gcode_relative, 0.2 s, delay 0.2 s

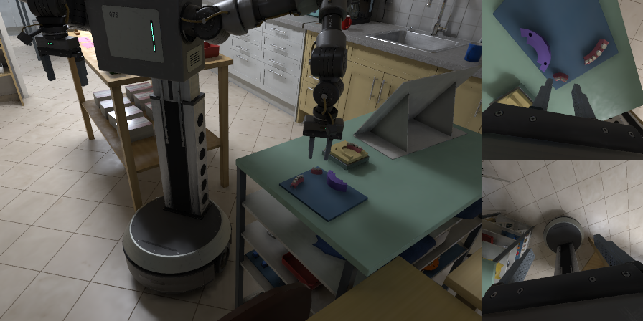R 380 -71 279, 0 0 -100, 0 -100 0, 110. L 209 666 79, 0 0 -100, 14 -99 -1, 36. Camera 1131 733 633, -79 -27 -54, -34 94 2

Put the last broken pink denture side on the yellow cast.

T2 G91 G1 X20.6 Y-13.3 Z-12.0 A0.0 B0.0 C-7.5 S36.0
